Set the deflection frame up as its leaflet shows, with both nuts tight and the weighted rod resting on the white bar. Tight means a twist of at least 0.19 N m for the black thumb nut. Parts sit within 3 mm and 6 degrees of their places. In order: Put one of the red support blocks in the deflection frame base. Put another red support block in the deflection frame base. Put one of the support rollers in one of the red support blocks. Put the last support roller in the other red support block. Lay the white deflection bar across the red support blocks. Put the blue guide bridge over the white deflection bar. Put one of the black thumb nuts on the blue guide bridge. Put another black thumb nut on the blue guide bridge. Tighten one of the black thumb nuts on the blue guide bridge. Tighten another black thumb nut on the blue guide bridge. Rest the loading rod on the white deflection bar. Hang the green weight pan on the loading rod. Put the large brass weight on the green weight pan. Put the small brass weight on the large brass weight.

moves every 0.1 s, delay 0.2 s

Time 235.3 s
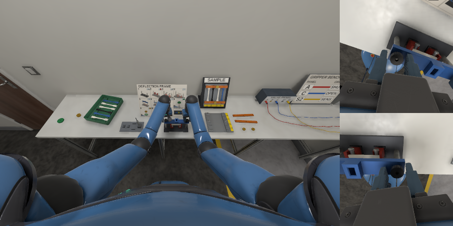C554 R536695373500600500588500548036e548641294 L493695374500600500588500547036e466636298 E500554

R500499500500448500500 L500500499500449500500
R500500499500448500500 L500500500500449500500
R500500499500449500500 L500499500500448500500
R500500500500449500500 L500499500500448500500
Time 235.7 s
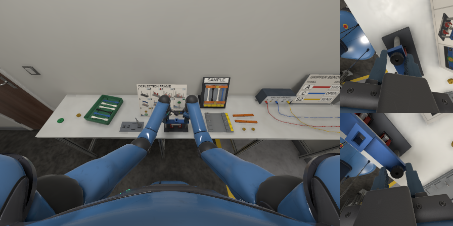C554 R536695373500600500527500596036e548641294 L493695373500600500528500596036e466636298 E500554

R500500500500448500500 L500500500500449500500
R500499500500448500500 L500500500500449500500
R500499500500449500500 L500499500499448500500
R500499500501452500464 L500499499499452500464
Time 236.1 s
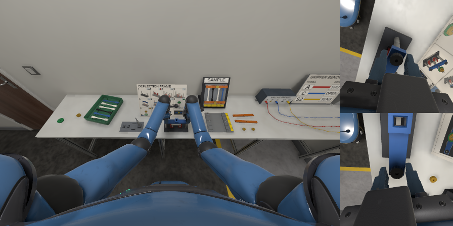C554 R536695373500600499459500591036e548640294 L493695373500600500460500591036e466636298 E500554

R500500499501468500500 L500500500500468500500
hold
R500500500500517500500 L500499499500517500500
R500500500499541500500 L500499499500541500500
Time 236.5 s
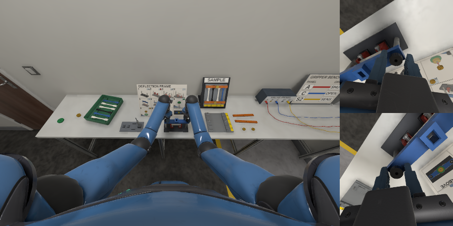C554 R536695373500600500424500565025e548641294 L493695373500600500424500565025e466636298 E500554

R500500500500550500500 L500499499500550500500
R500500500500552500500 L500499499501552500500
R500500500500552500500 L500499499501552500500
R500500499500551500500 L500499499500552500500
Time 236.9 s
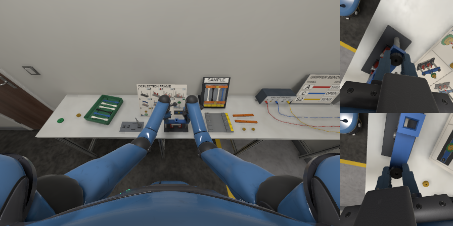C554 R536695373500600500490500600025e548640294 L493695373500600500489500599025e466636298 E500554

R500500499500551500500 L500499499500552500500
R500500499500552500500 L500499498500552500500
R500500499500552500500 L500499498500552500500
R500499499500551500500 L500499498500552500500
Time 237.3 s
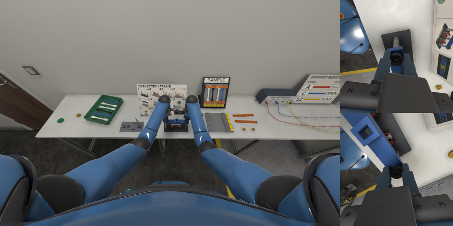C554 R536695373500600500564500577025e548640294 L493695373500600500564500577025e466636298 E500554

R500499499500552500500 L500499498500552500500
R500499498500552500500 L500499498500552500500
R500499498500551500500 L500499498500552500500
R499499498500551500500 L500499498500551500500
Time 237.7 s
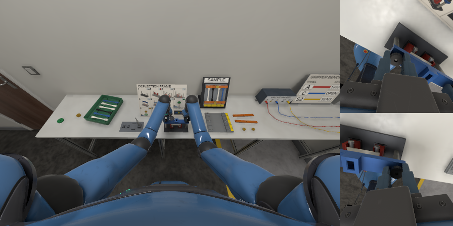C554 R536695373500600500598500518025e547641293 L493695373500600500598500518025e466636298 E500554

R499499498500552500500 L499499498500551500500
R499499498500552500500 L499499498500552500500
R499499498500551500500 L499499498500552500500
R499499498500551500500 L499499498500551500500
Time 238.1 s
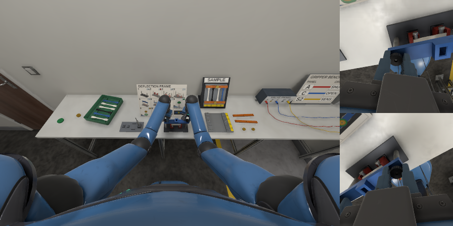C554 R536695373500600500581500442025e547641294 L493695373500600500581500442025e466636298 E500554

R499499498500552500500 L499499498500551500500
R498499499500552500500 L499499498500552500500
R498499499500551500500 L499499498500552500500
R498499499500551500500 L499499498500551500500
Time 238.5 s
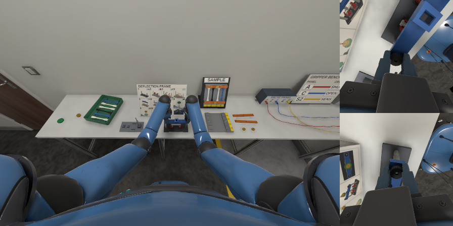C554 R536695373500600500506500400025e547641294 L493695373500600500505500400025e466636298 E500554

R498499499500552500500 L499499499500551500500
R498499499500552501500 L499499499500552500500
R498499499500551501500 L499498499500552500500
R498499500500548500511 L499498499500548500511
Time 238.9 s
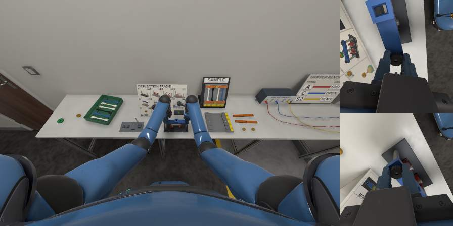C554 R536695373500600500432500426025e547641294 L493695373500600500432500426025e466636298 E500554

R498499500500532500500 L499498499500532500500
R498499500500515500500 L499498499500515500500
R499499500500505500500 L499498499500505500500
hold
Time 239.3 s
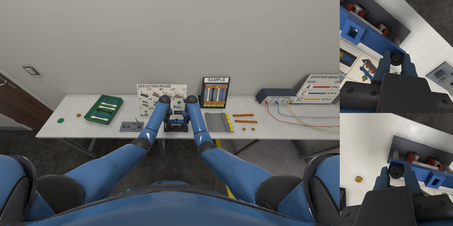C554 R536695373500600500409500459036e547640294 L494695373500600500409500459025e466636298 E500554

hold
L500500500
hold
hold
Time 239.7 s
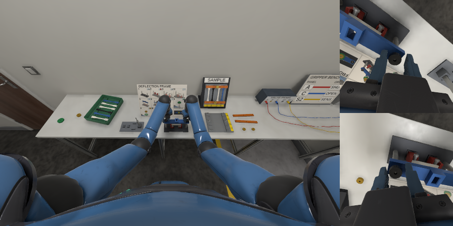C554 R536695373500600500409500459036e548640294 L493695373500600500408500460036e466636298 E500554

hold
hold
R500499499500478500500 L500499500500478500500
R500499499500456500500 L500499500500456500500
R500500500500449500500 L500500500500449500500
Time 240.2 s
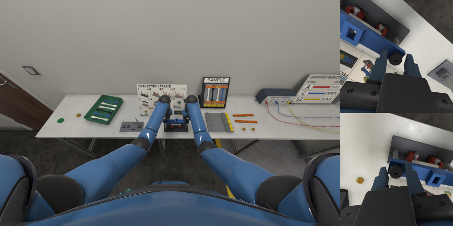C554 R536695373500600500411500455036e548640294 L493695373500600500411500455036e466636298 E500554

R500500500500449500500 L500500499500449500500
R500500500500449500500 L500500499500449500500
R500500499500449500500 L500500500500448500500
R500500499500448501500 L500500500500448500500
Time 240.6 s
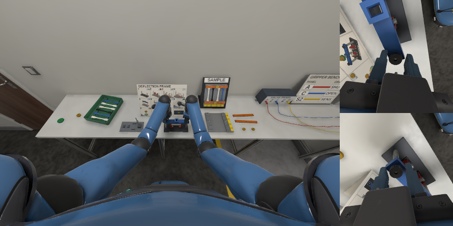C554 R536695373500600500468500405036e547640294 L493695373500600500468500405036e466636298 E500554

R500499500500448501500 L500499500499449500500
R500499500500449500500 L500499500499449500500
R500500500500449500500 L500500500500448500500
R500500500500448500500 L500500499500448500500
